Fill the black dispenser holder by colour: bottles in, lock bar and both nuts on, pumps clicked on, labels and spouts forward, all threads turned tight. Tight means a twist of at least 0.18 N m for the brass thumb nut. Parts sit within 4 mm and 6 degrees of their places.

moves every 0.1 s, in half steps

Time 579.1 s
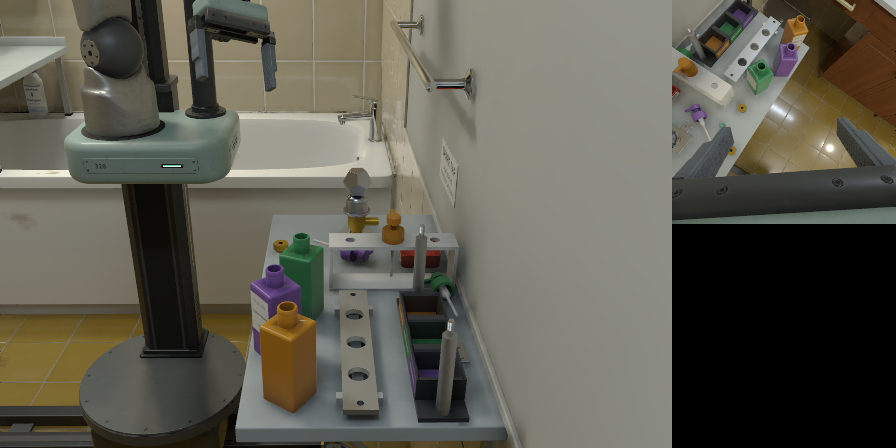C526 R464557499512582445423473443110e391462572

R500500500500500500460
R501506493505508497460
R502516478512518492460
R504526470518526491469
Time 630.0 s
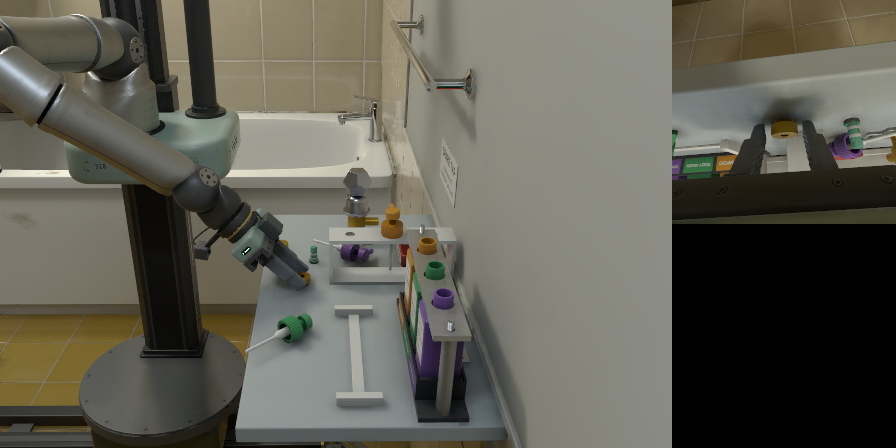C526 R488637488572570498503500600038e376540479

R500500500500500500482
hold
hold
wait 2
R499500502500500500494
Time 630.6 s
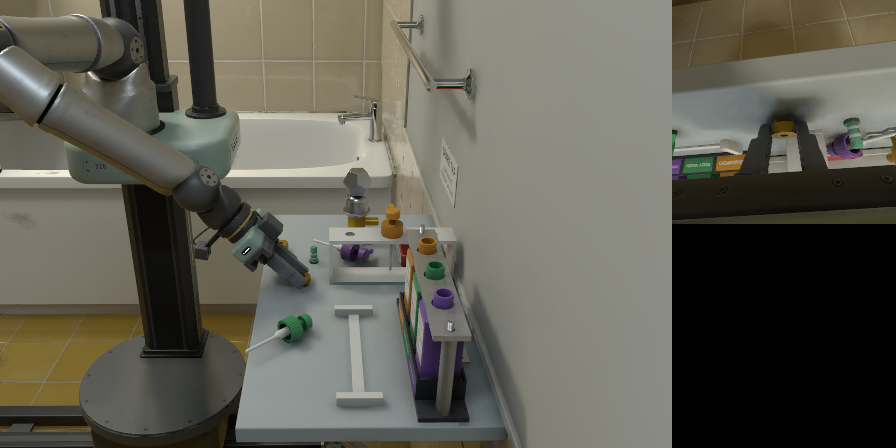C526 R488637488572570498503500600026e376540479

hold
R500500500
hold
R500496500
R501476498
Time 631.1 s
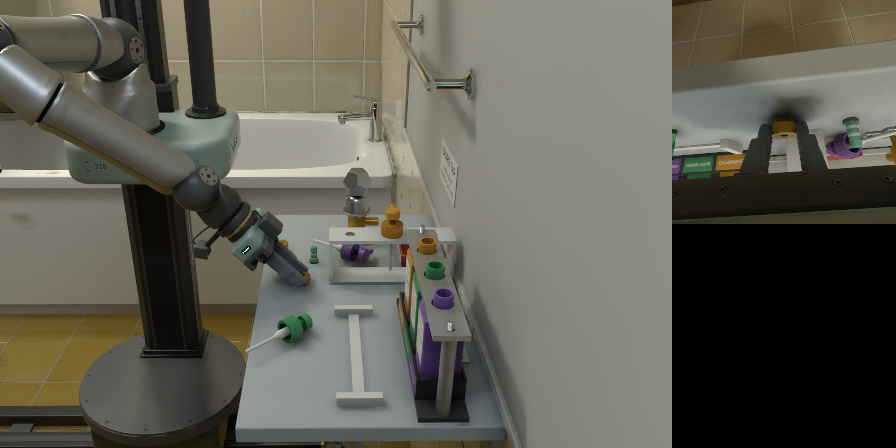C526 R488637488571570498503500600026e376540479

R502456491
R505450471500502500500
R512450448501506498500
R516450426501506498500
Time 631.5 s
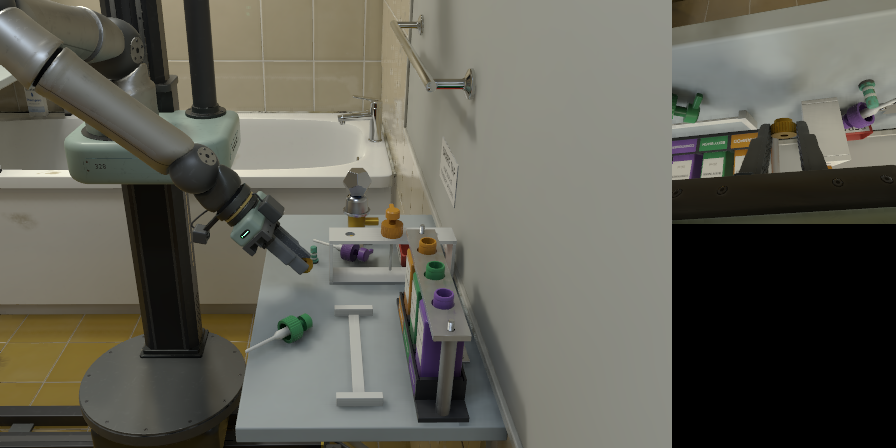C526 R490627482572570497505500600026e379527482

R522452412500508500500
R529450410500512500500
R536448414500512500500
R542448416499514502500
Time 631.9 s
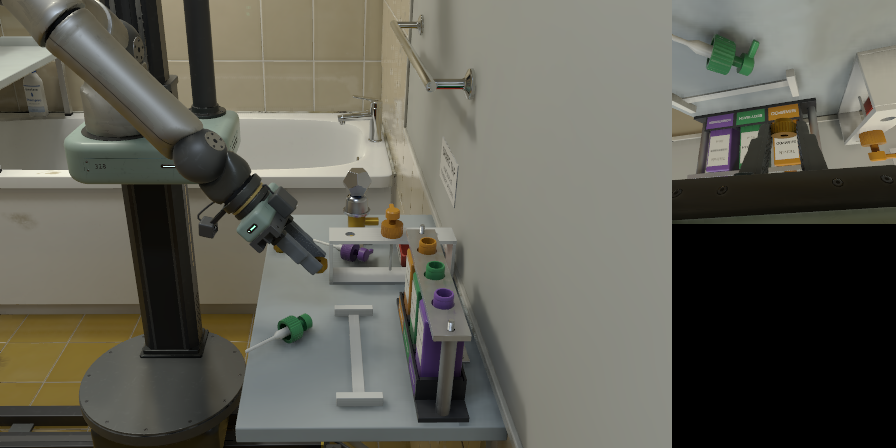C526 R497614460571570491514499599026e389515486

R550448419497516500500
R554450420498518499500
R557456420500518500500
R560464420500520500500
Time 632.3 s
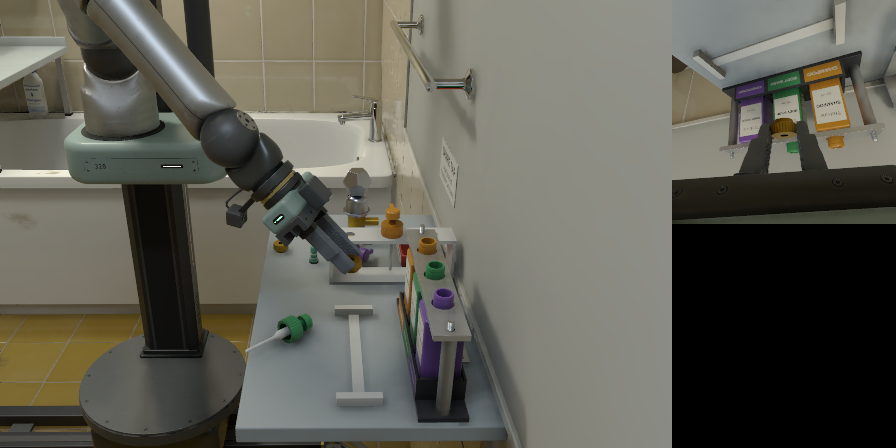C526 R510604442569570481526499596026e407507492

R561468418500522500500
R562478414500524500500e608512528
R564484415499526502500e613526529
R565486416497526500500e609544527
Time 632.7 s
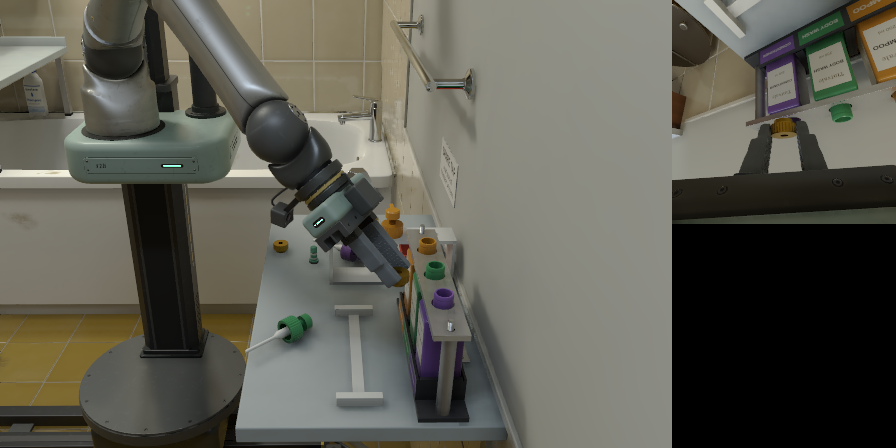C526 R522599426565570471541499591026e430510498

R562488417497526500500e602562523
R556490427500522500500
R544496443500518500500
R525508463498512499500
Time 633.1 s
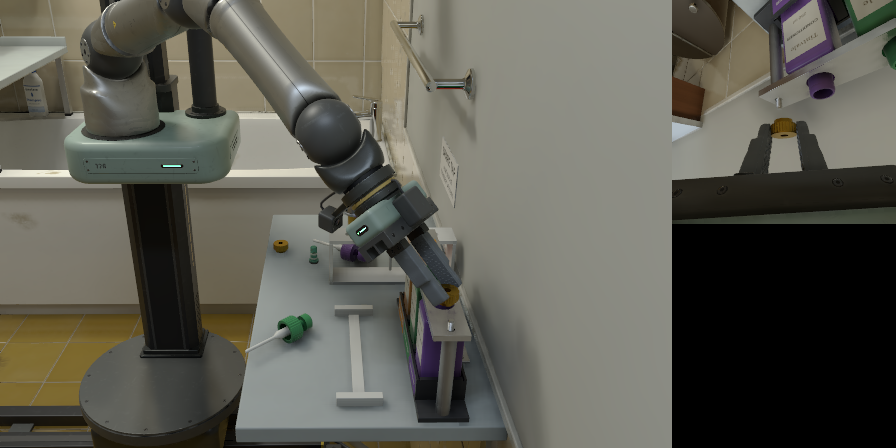C526 R536597410559570460556500583026e449524502

R511522483497506500500
R501518493
hold
hold
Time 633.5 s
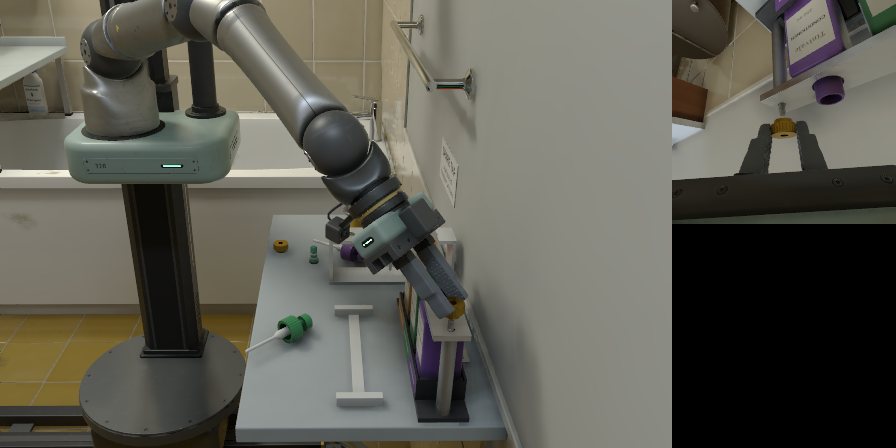C526 R536599409559570459557500582026e451529502

hold
R500510500
R500518500502500501500
R500522500
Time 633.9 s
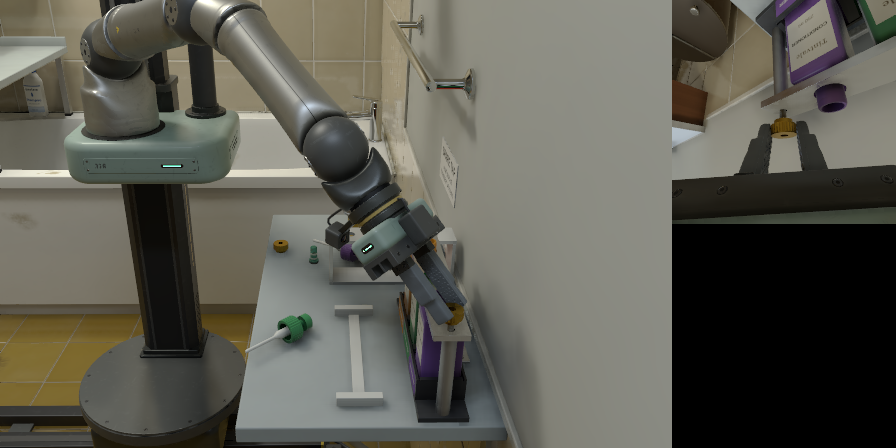C526 R536602409558570459557500582026e451530501

R500518500
R500510500
hold
hold
R500502500500500500510
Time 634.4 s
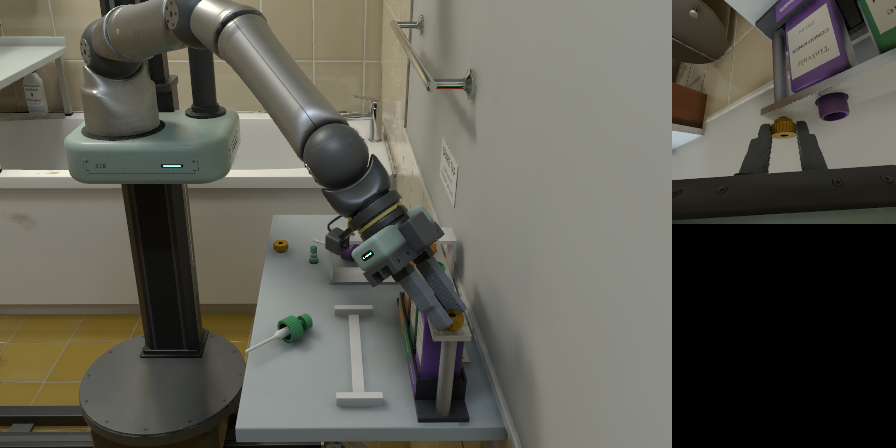C526 R536603409558570459557500582026e451532501

R500502500500500500506
hold
R500500500
R497500497
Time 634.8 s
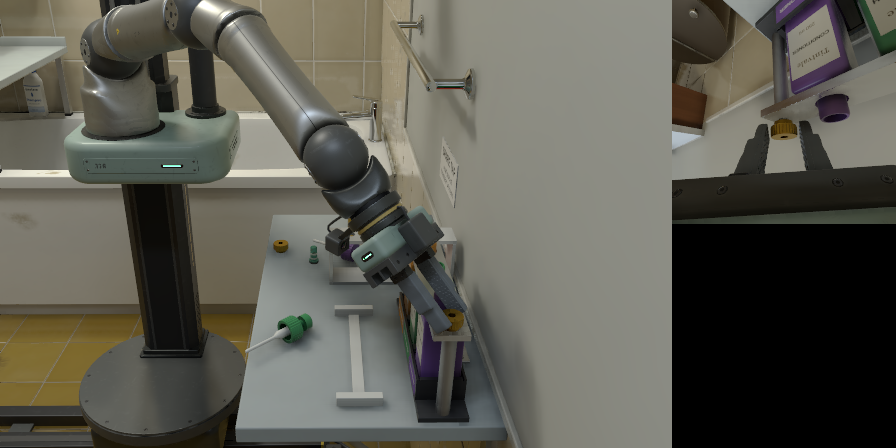C526 R536604409558570459557500582032e451532501

R495502493
R504502485
R523502472
R535502469
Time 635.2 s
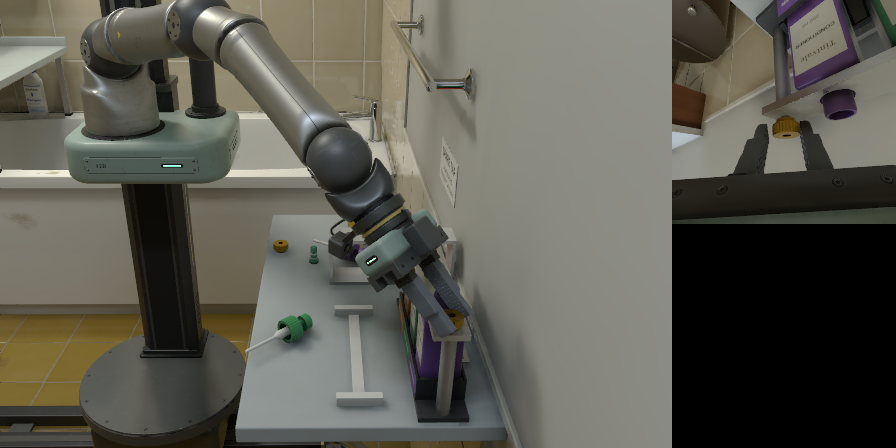C526 R539604406559570460557500582033e452538500

R529502487
R512500510
R486498527
R461500533
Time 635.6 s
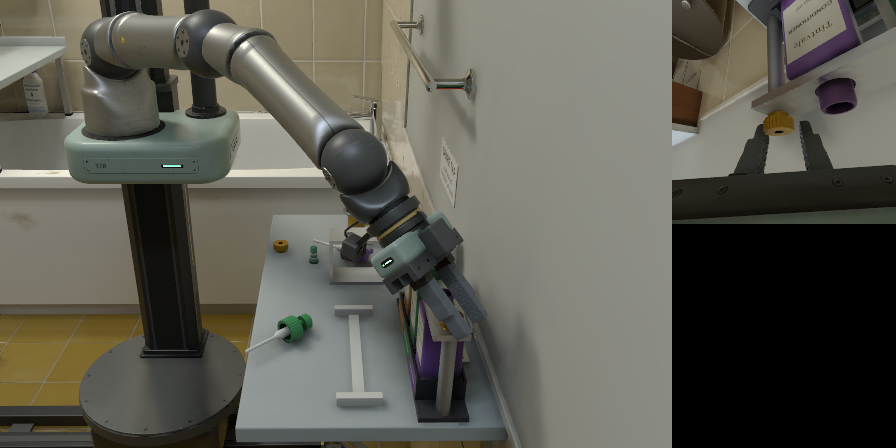C526 R542604406558570459557500582032e454539500

R453502539
R464500519
R481500495
R506502474
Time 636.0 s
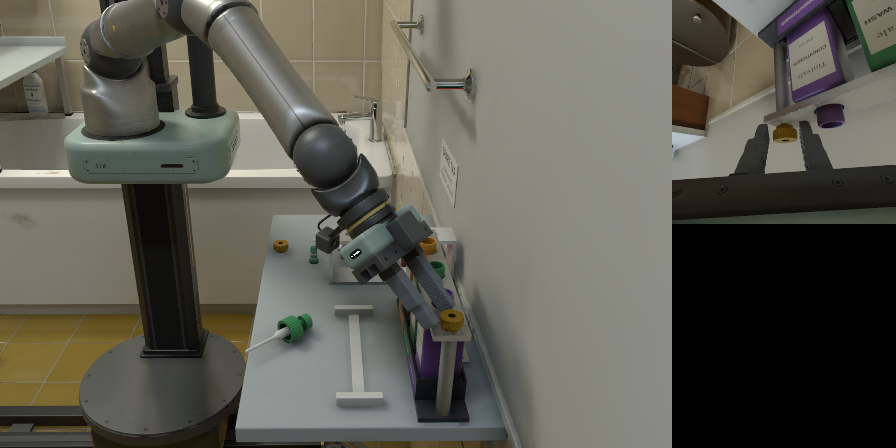C526 R533604411558570459557500582032e448527500

R532500467
R543500460500502500500
R538500472
R525500495
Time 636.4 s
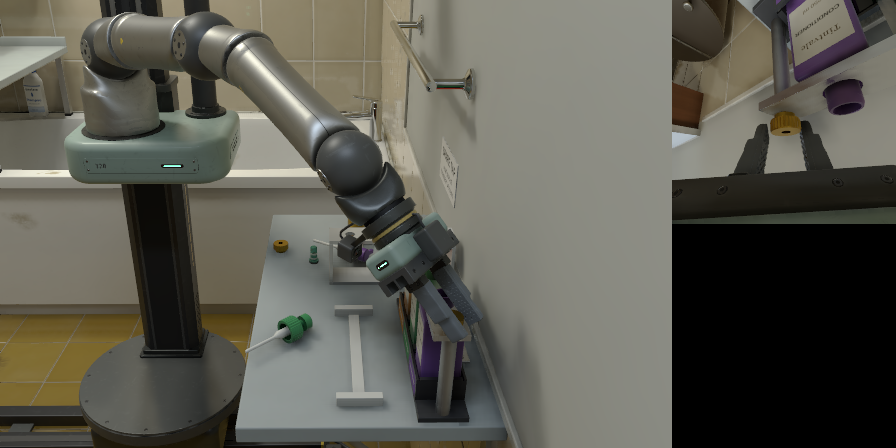C526 R541604404558570460557500582032e453545499

R505500517
R479498529
R457498534
R455500533
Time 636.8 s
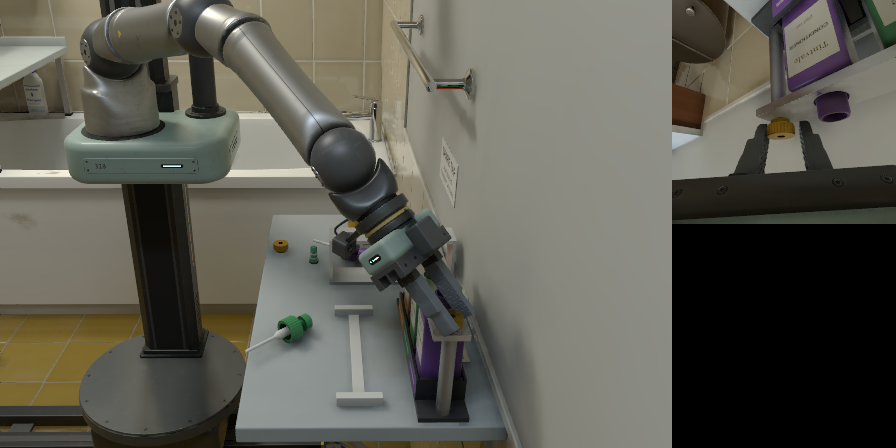C526 R537604409558570459558500582032e451532501

R469500513
R487500487
R515502471
R536502465
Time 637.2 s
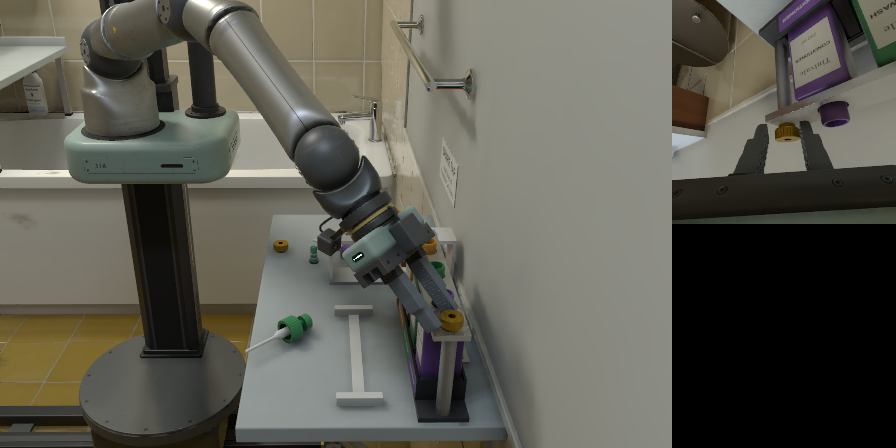C526 R534604409559570459557499582032e450531500

R543500460
R535500479
R522500502
R498498522
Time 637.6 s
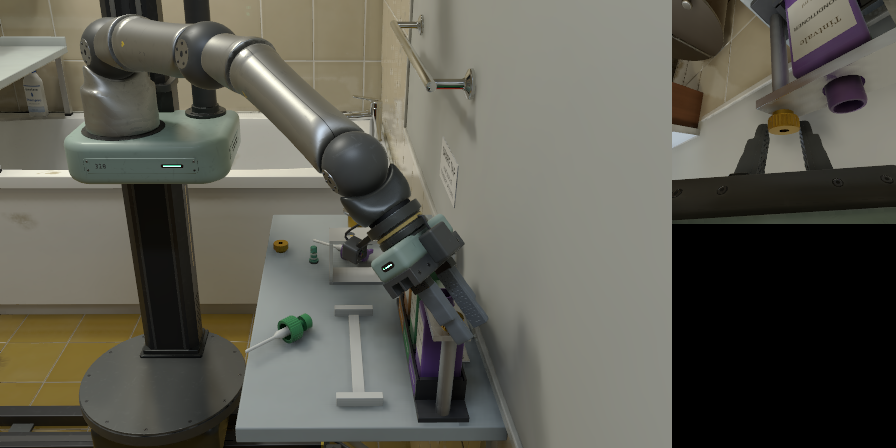C526 R542605405558570459558500582032e454546499

R470498530
R451500538e477398512
R458500530
R473500504
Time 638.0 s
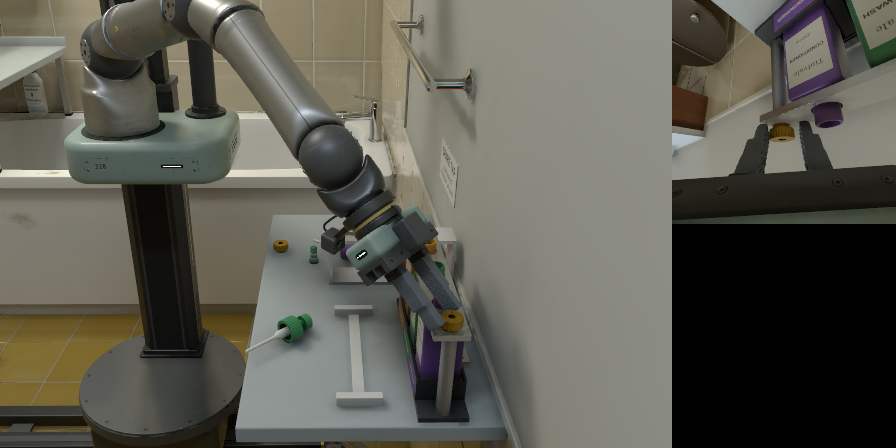C526 R534604411558570459558500582032e450527502

R495500481
R522502469
R539502462
R542504464
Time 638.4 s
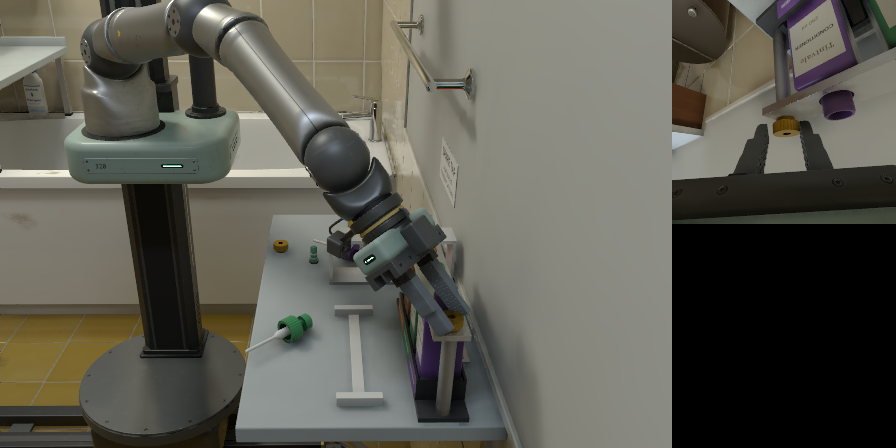C526 R538604406559570460557499582033e452538500

R530502486
R515500507
R490496525
R465498534
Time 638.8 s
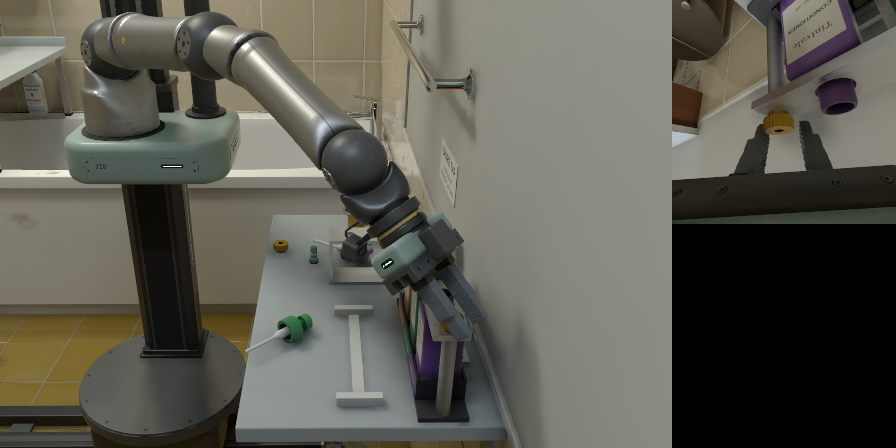C526 R542604406558570459558500582032e454540501

R453500539
R461500523
R477500497
R503502474
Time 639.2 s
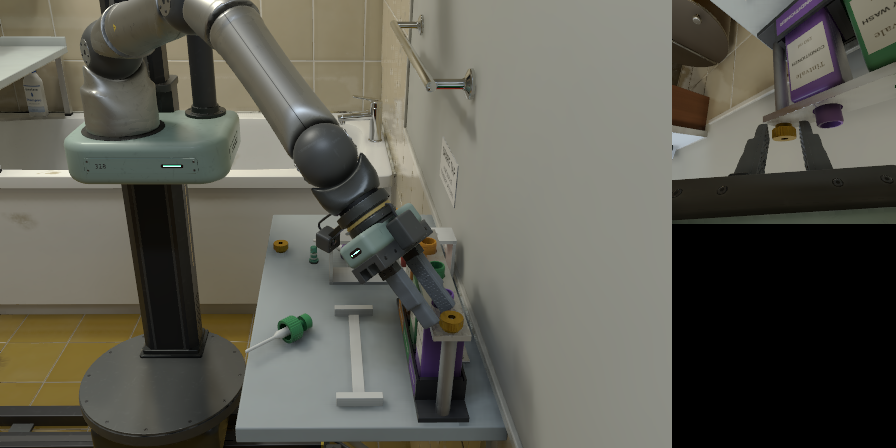C526 R533604411558570459558500582032e449527501

R529502467
R543502460
R540504470
R526502493
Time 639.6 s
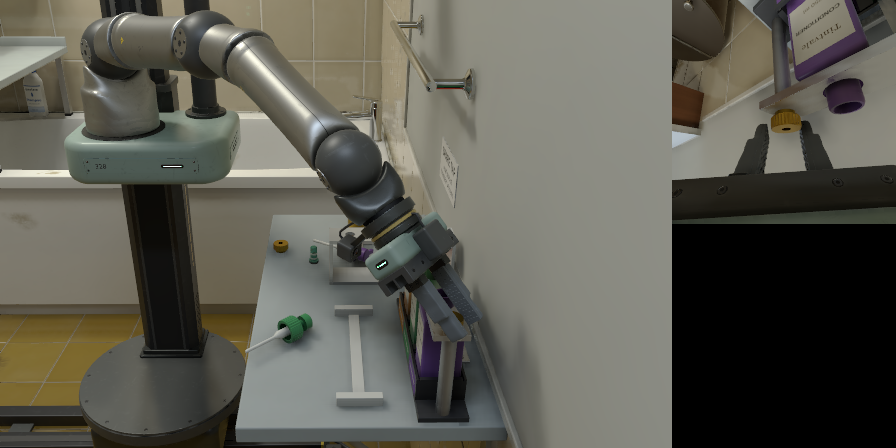C526 R540604405559570460557499582032e453545499

R509500515
R483496527
R458500536
R453502536
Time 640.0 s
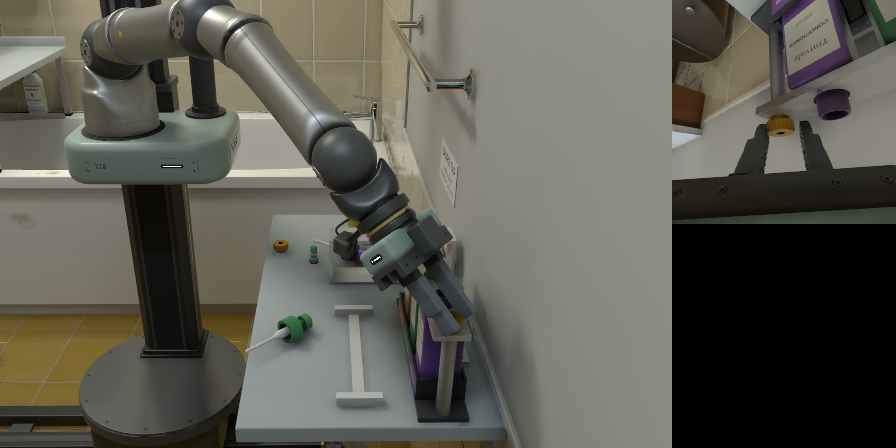C526 R537604409558570459558500582032e452532501

R467500515
R486500489
R510502472
R535502466
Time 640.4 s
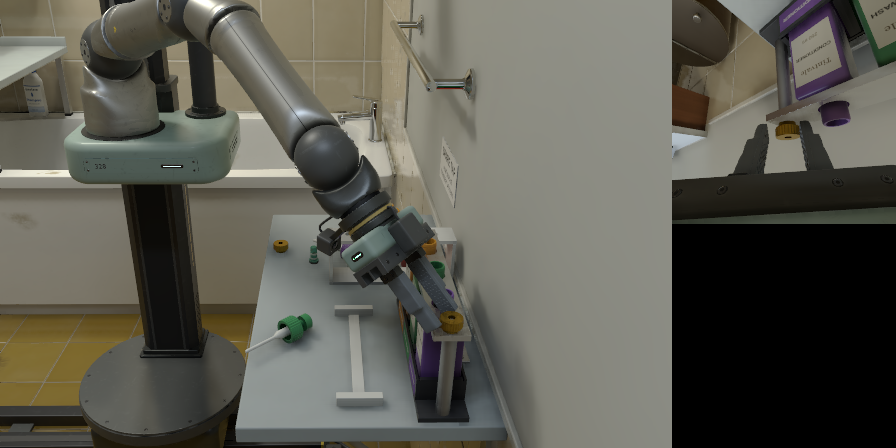C526 R535604409559570459557499582032e450530500

R543504460
R536504475
R523500500
R501498521
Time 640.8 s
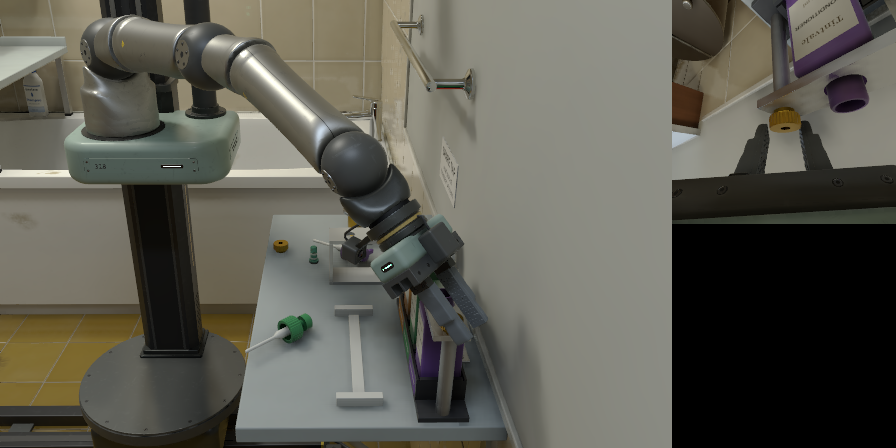C526 R542604405558570459558500582032e454546499

R472498531
R453500536e479396514
R458500530
R471500507
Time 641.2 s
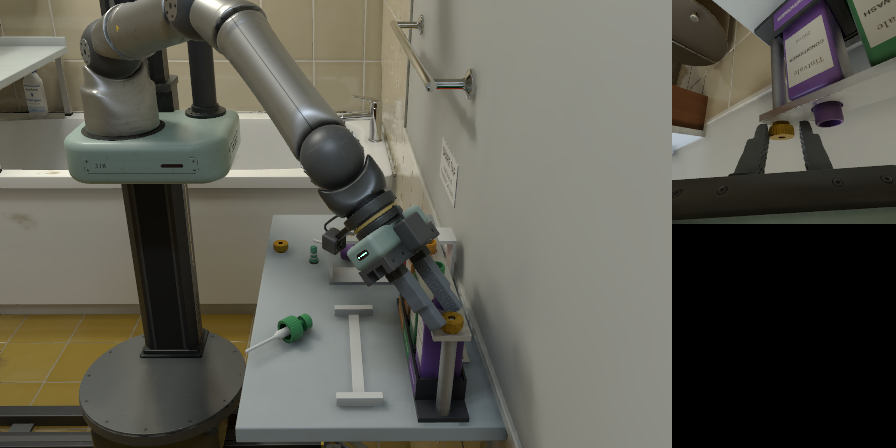C526 R534604411558570459558500582032e450528502

R493500484
R520502470
R539502465
R541504462
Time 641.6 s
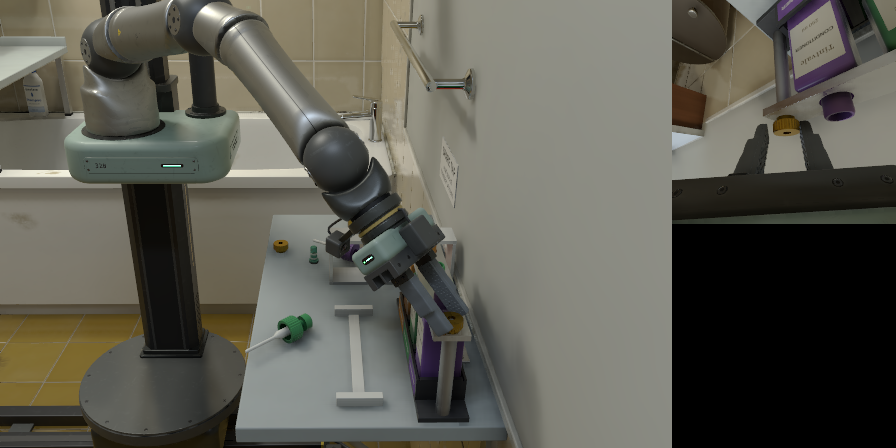C526 R537604407559570460557499582032e452537500

R535502482
R519502505
R493496525
R465498531
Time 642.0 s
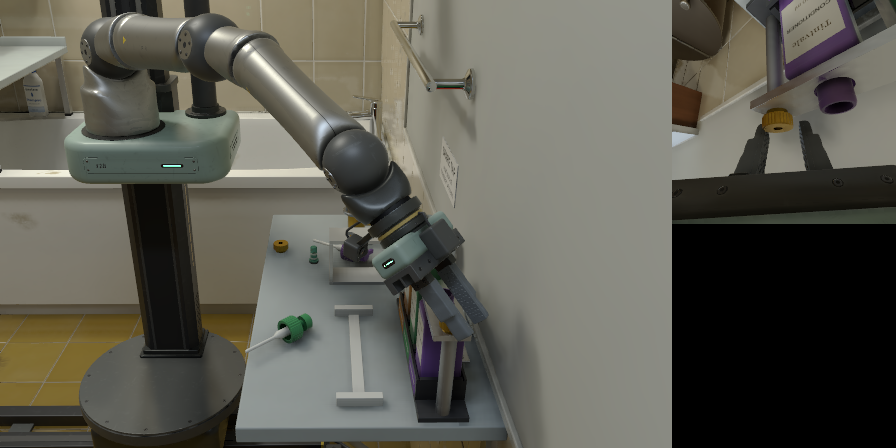C526 R541604406558570459558500582032e454541501

R450502539
R459498526
R474500500
R498500480
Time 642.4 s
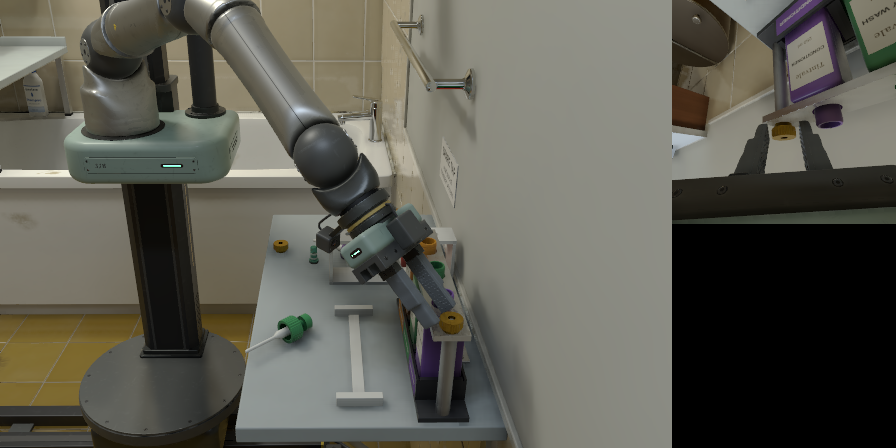C526 R533604410558570459558500582032e449527501

R519502474
R524502483
R514506496
R506500502498500499468
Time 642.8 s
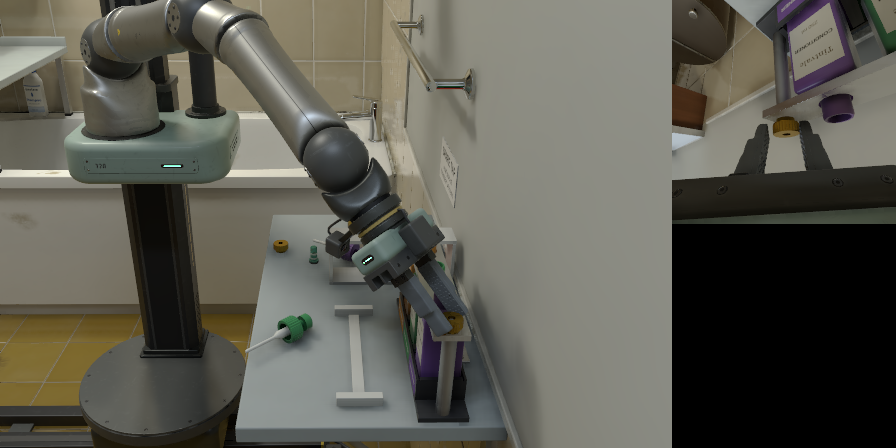C526 R536604408558570459557499582032e452533501

R503500503
hold
hold
R500502500499506502500
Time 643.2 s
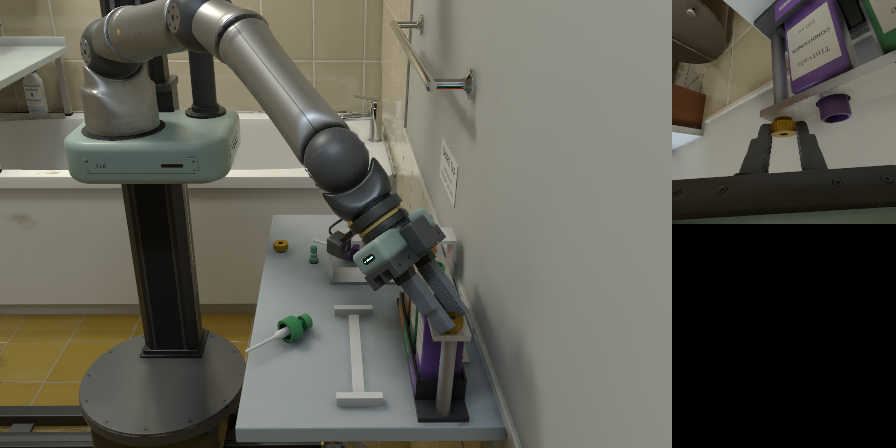C526 R537604408559570459557499582025e452533501

R500502500500520503500
R498502499502530501500
R498502499500534500500
R498502499500534500500
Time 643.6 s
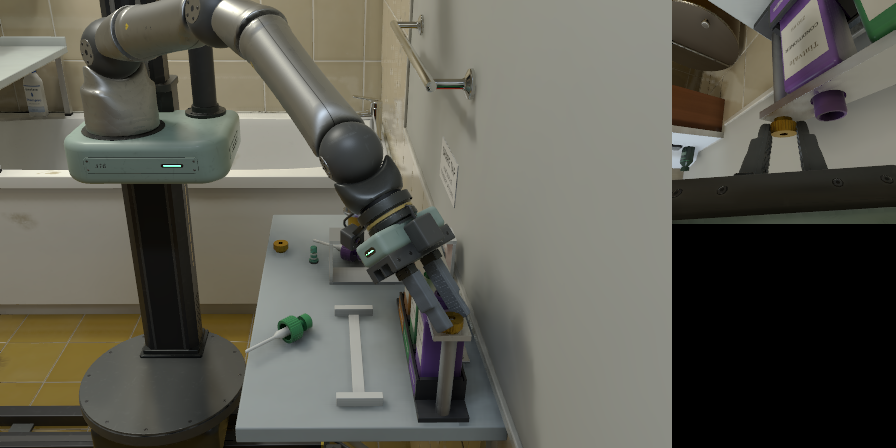C526 R537604408550570449571500570025e458532507

R498502499500534500500
R498502499501532498500
hold
R500500500500506500500
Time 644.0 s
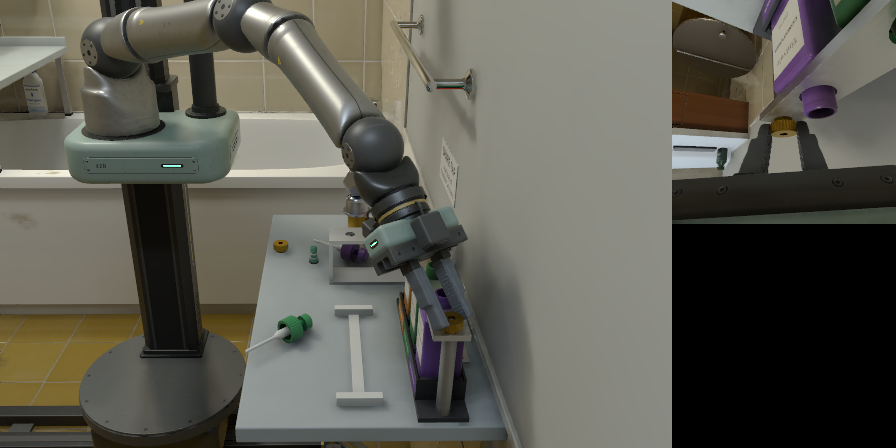C526 R537604408540570441583500556026e466536514

hold
hold
R500500500500502500518
hold
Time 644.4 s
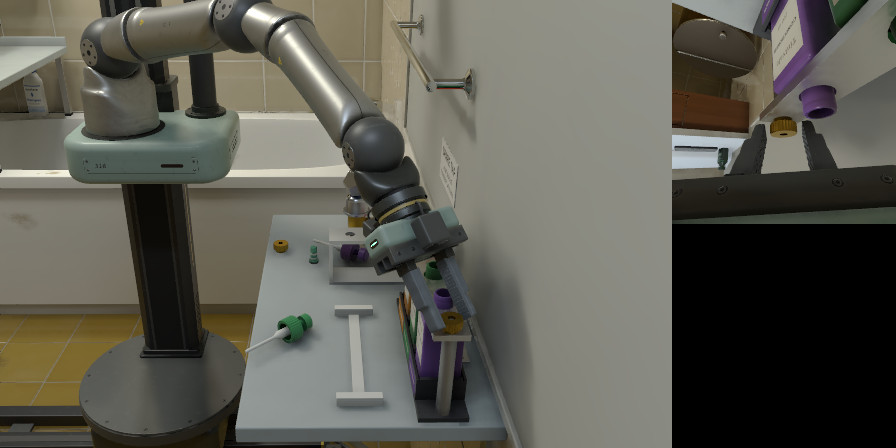C526 R537604408539570440584500555037e466536515

hold
hold
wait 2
R490486515
R479470532500498500500
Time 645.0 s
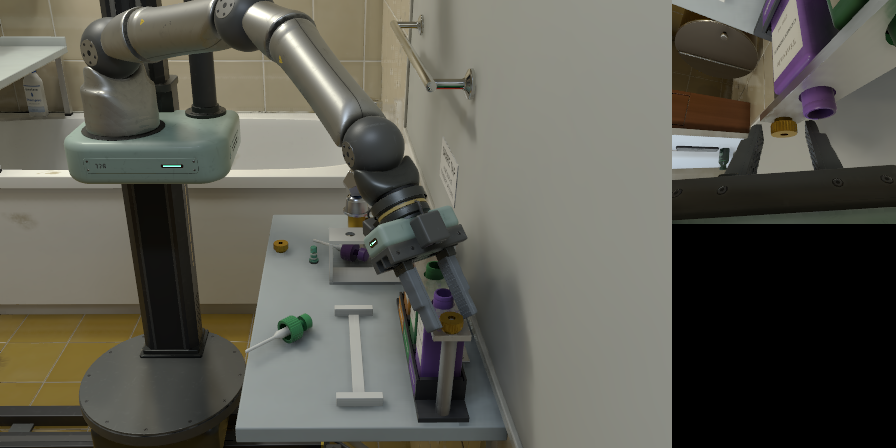C526 R536603409539570440584500554044e466533516

R467466553500490503500
R456478570502480504500
R450480583503474505500
R449480588502472507500
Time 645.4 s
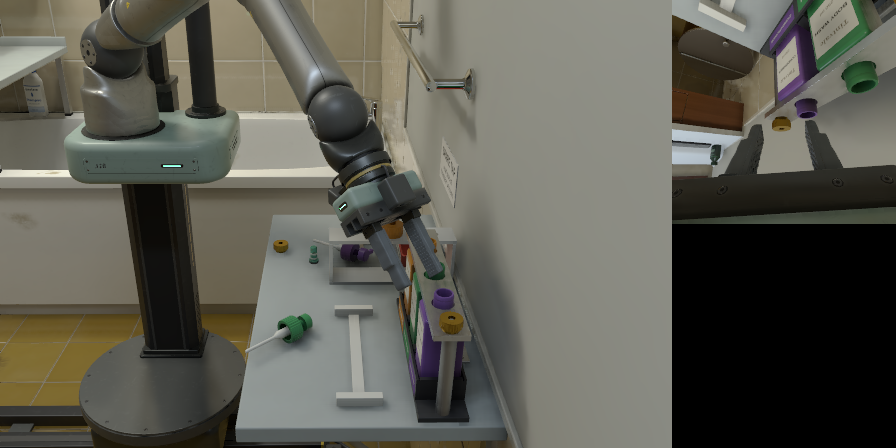C526 R528598421544571445578501563044e455509519

R451486589502470507500
R448492589503470505500
R445496590503468505500
R447502588502468507494
